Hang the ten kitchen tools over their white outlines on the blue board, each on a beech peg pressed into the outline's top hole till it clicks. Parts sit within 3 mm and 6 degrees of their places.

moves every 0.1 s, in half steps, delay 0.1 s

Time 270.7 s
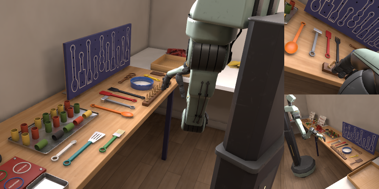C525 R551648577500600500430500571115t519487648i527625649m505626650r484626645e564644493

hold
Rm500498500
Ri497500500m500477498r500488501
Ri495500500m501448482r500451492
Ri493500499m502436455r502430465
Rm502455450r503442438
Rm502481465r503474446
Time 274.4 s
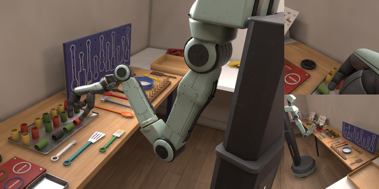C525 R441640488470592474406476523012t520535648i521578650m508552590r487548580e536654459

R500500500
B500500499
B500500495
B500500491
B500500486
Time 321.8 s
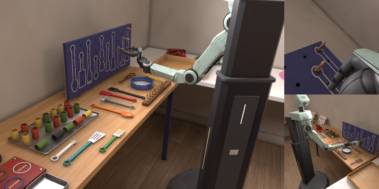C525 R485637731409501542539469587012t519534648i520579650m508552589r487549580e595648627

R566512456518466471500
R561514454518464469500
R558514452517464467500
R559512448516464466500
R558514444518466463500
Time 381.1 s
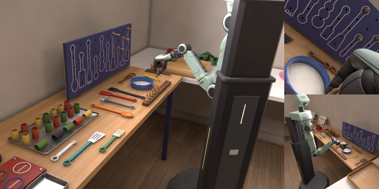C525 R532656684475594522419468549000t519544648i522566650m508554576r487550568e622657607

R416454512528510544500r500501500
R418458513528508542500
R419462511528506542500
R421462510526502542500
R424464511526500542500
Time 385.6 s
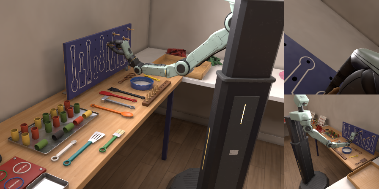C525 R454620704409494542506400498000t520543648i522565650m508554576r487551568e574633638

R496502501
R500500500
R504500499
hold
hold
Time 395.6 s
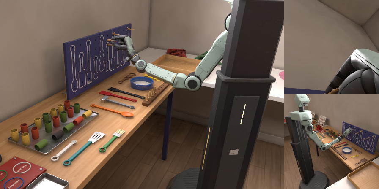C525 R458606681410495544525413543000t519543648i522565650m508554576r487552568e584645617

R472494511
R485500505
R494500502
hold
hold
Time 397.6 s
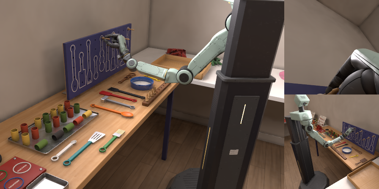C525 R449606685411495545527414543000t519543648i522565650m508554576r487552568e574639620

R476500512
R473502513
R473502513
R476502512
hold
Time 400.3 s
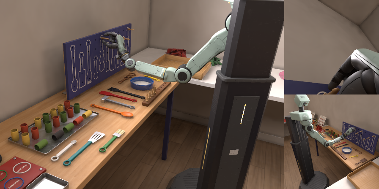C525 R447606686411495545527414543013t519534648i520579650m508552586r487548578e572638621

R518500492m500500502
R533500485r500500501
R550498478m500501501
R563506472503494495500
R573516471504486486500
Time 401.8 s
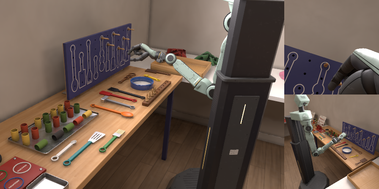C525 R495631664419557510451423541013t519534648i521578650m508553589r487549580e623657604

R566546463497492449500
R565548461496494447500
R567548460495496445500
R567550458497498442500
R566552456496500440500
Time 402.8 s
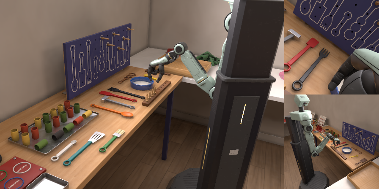C525 R532660643497600501409497542013t519534648i521578650m508553589r487549580e623657603

R499520498499500496500
hold
hold
R498500501
hold
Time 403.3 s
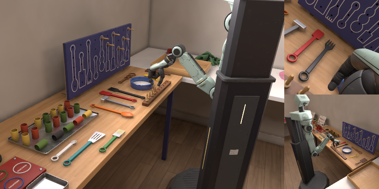C525 R532664643500600500409500542013t519534648i521578650m508553589r487549580e623657603

R498500501
hold
hold
R500510500
R500520500
R500532500
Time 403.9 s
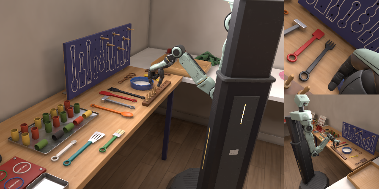C525 R532666643500600500409500542013t519534648i521578650m508553589r487549580e624657602

R500540500
R500542500
R500536500
R500524500
R500514500t501501500
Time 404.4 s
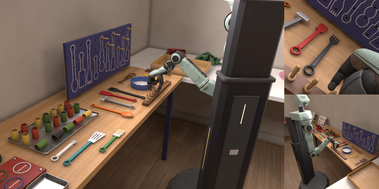C525 R532676643500600500409500542013t519534648i521578650m508553589r487549580e629657600

R500506500t500505500i500496500
hold
Rt500504500i500496500
Rt500504500i500496500
Ri500496500
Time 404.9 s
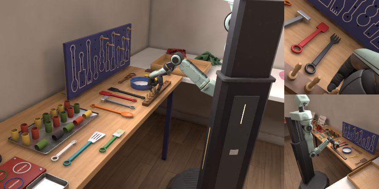C525 R532676643500600500409500542005t519539648i521573650m508553589r487549580e630657600

Rt500504500i500496500
Rt500504500i500496500
Rt500504500i501496500
Rt500499500i501495500
Rt500502499i500497499
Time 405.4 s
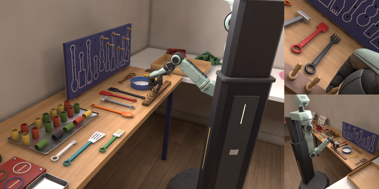C525 R532676643500600500409500542000t519543649i522568651m508553589r487549580e630657600

Rt501508497i501493497m500500498r500500497
Rt502515496i502490496m500500496r500500496
Rt502515496i502488496
Rt501513496m500500496r500500497
Ri502487495m500500496r500500497
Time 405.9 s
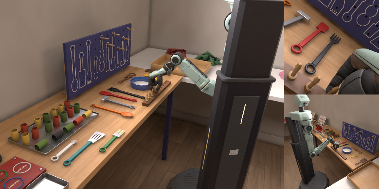C525 R532676643500600500409500542000t520545648i522568650m508553585r487549576e630657600

R500498500m500500496r500500497
R500484500m500500496r500500497
R501470502m500500496r500501497
R495460506506500505500
R484458509515500508500i502488496m500500497r500501497
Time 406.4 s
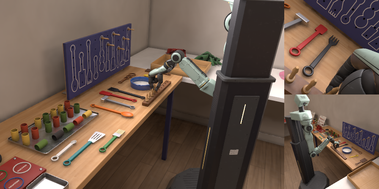C525 R531671644499600502409498542000t519545648i522567650m508553579r487549571e628657601

R462456512526500515500
R440458515536500522500t502513496m500501498r500501498
R421460514546498527500
R409460516552496532500r499502499
R407462517553492534500
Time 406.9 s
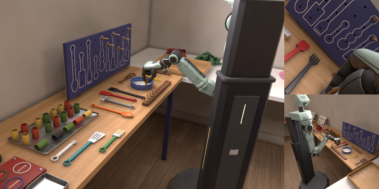C525 R513659650479591537413466535000t520545648i522567650m508554576r486551568e626657601

R409466516553490534500
R412468513550486533500
R416470512549484531500
R420474512546482527500
R424478513542476527500
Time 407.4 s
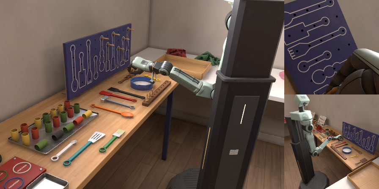C525 R488648655452556567424435500000t520545648i522568650m508554576r486552568e621657602

R431480513539474523500
R439484513536474520500
R445486513533472519500
R445486513533470519500
R443488514533468517500
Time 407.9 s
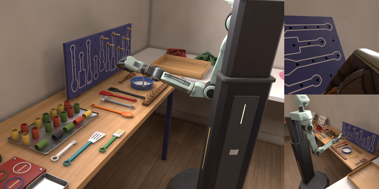C525 R470641658427522565443429460000t520545648i522568650m508554576r486552568e611655607

R442490514534468515500
R436486518538466509500
R433482521539464505500
R438486524531468499500
R447490525522476495500
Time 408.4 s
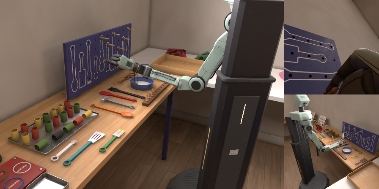C525 R452636662410497543465445424000t520545648i522568650m508554576r486552568e590647621

R460494521511486495500
R475496514
R489500505
R496500501
hold
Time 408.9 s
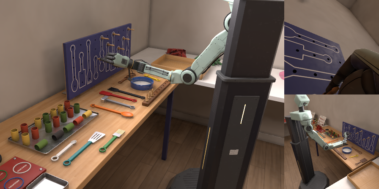C525 R446635665407497537469450419000t520545648i522568650m508554576r486552568e583642627

hold
R495502504
R490504507
R488502508
R489500505
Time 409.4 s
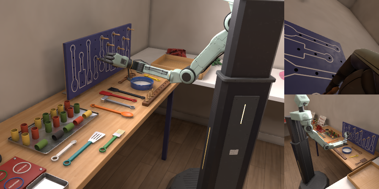C525 R444636666407497537469450419000t520545648i522568650m508554576r486552568e581641629

R490498503
R492494502
R494496502
R494500502
R492500502
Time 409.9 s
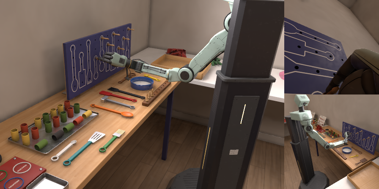C525 R442635667407497537469450419000t520545648i522567650m508554576r486552568e579639630

R492500502
R495500504
hold
hold
hold
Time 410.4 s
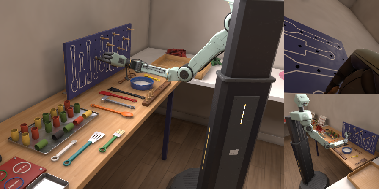C525 R441635667407497537469450419000t520545648i522568650m508554576r486552568e578639630

R489500504
R483500507
R476498512
R473500513
R473498513t503512496
R476500510t502512496
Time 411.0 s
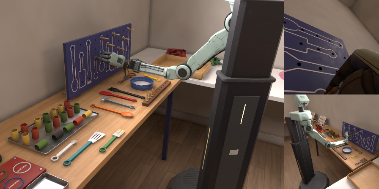C525 R438635669407497537469450419000t519545648i522567650m508554576r486552568e574636632

hold
R480500508
R487500506
R494500502
R500500500
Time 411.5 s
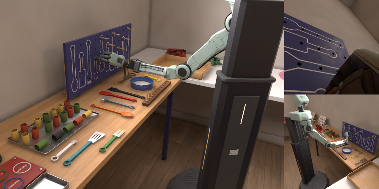C525 R438635669407497537469450419000t519545648i522567650m508554576r486552568e575636632

R502500499
hold
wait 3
R501498497
hold
hold
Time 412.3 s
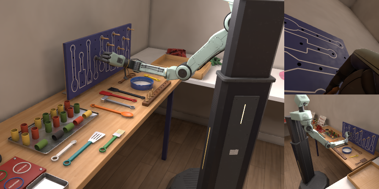C525 R439635668407497537469450419000t519544648i522568650m508554576r486552568e576637631

Rt501510497i501491497
Rt500503499i500497499
Rt500499500i500501500
hold
R502500499i500501500
Rt501500500i500501500
Rt501498500i500503500
Rt500493500i499507500m500499503r500498503
Rt501491500i499508500m500497505r501497507
Rt500494500i499506500m500499509r501497508
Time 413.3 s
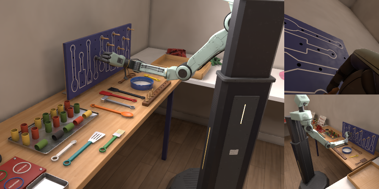C525 R439635668407497537469450419008t519537648i521575650m508552579r486550571e576637631

Rm500501506r500499507
Rm500500504r500500505
R502498499m499500503r500500503
R513498496
R526500490m500500503r500500501
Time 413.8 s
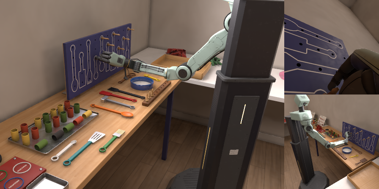C525 R440635668407497537469450419012t519534648i521578650m508552587r487549579e577638630

R542502481m500500503
R555500474498502501500
R564504470489512504500
R566506465478522505500
R566510465470528503500
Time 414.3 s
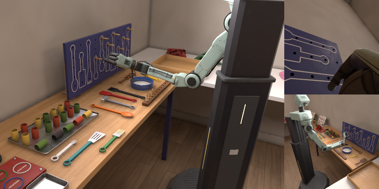C525 R455636661411500545463443427012t519534648i521578650m508552589r487549580e594649619

R563510468466532498500
R560512471464534492500
R559510473465532488500
R555510474467530487500
R555508476468528485500
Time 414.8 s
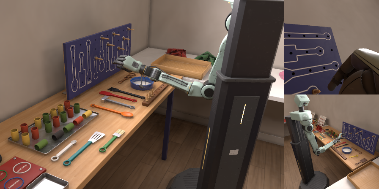C525 R472641654429525565441428463012t519534648i521578650m508552589r487549580e613656605

R560510477467526483500
R564512476465524482500
R566514475462524478500
R568516475459522477500
R568518477457518476500
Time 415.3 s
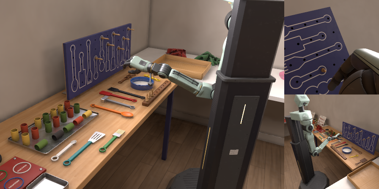C525 R490646647451559564424435503012t519534648i521578650m508552590r487549580e624657601

R569516478456514472500
R571518478453512471500
R573520477453510471500
R575520479452508469500
R578522480449506466500
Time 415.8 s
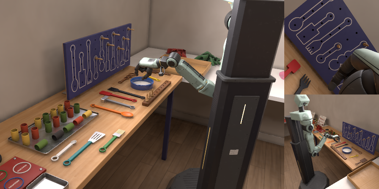C525 R512652639476591534413464534012t519534648i521578650m508552590r487549580e625657601

R574526481451504465500
R562530485457504469500
R545534490467502475500
R522534497481500485500
R505530503491500492500
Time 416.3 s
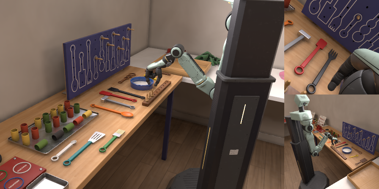C525 R527661633498600501409498542012t519534648i521578650m508552590r487549580e622657602

R501518502
hold
hold
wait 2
R499510503
R499520503
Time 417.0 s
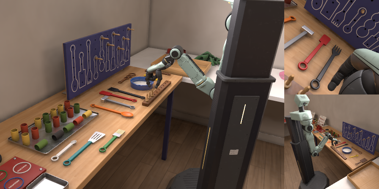C525 R527664633500600500409500542012t519534648i521578650m508552590r487549580e623657602

R501532502
R500540500
R500540500
R500536500
R500524500
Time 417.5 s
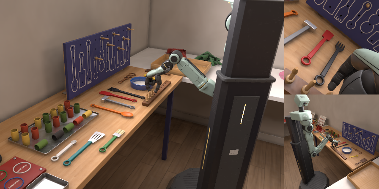C525 R527673634500600500409500542012t519534648i521578650m508552590r487549580e628657600

R500514500t500501500i499499500
R500506500t500504500i500495500
hold
Rt500504500i501495500
Rt500503500i501495500
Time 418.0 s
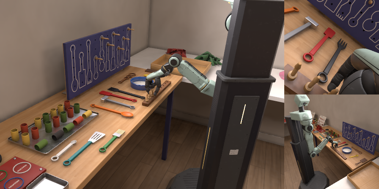C525 R527676634500600500409500542006t519538648i521574650m508552590r487549580e629657600

Rt500503500i500495500
Rt500503500i500495500
Rt500504500i500495500
Ri501495500
Rt500500499i500498499
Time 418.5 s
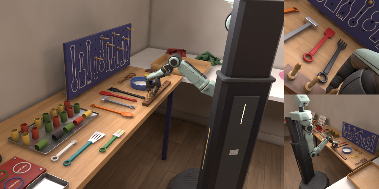C525 R527676634500600500409500542000t519542649i522567651m508552590r487549580e629657600

Rt500505498i501494497m500500499r500500499
Rt501511497i502489496m500500496r500500496
Rt501514496i502487495
Rt502513496m500500496r500500496
R500498500i502487495m500500496r500500497
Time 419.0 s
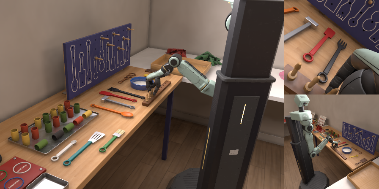C525 R527676634500600500409500542000t519543648i522565650m508552586r487549576e629657600

R500486500m500500496r500500497
R500472500m500500496r500501497
R497462503505502503500m500500496r500501497
R491456505511502507500
R472450505519500515500m500500497r500501497
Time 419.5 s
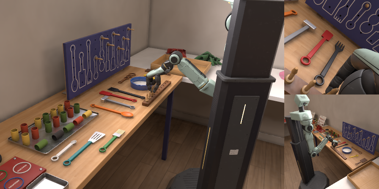C525 R527670634498600503410497543000t519543648i522565650m508552580r487550571e627657601

R449446505528498523500
R432442504537498530500m500501498r500501498
R421442504543496537500
R414442500547494538500
R411442498548492539500
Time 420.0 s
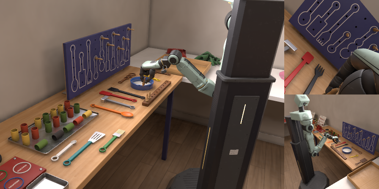C525 R509654637473590534414462534000t519543648i522565650m508553577r487551568e625657601

R411442498548490539500
R412442500548488539500
R408438501547486538500
R409438503547482536500
R409438505544478534500
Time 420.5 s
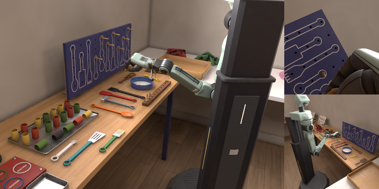C525 R483635639443553562432427500000t519543648i522565650m508553577r487551568e616656601

R411440509541474531500
R416440514537470526500
R419442517535468525500
R421440521534466523500
R417442524533466519500
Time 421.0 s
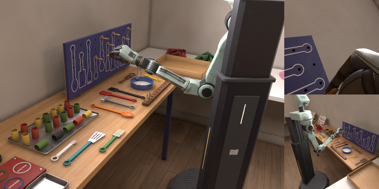C525 R458616642419512557458420457000t519543648i522565650m508553577r487551568e598652608

R422454525529468512500
R433464527521474508500
R449478524513484502500
R466490519
R480498510
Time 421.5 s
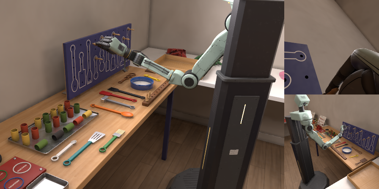C525 R440605647408495539476429434000t519543648i522565650m508553577r487551568e579643619

hold
hold
R501500504
R494502508
R487504511500498500500
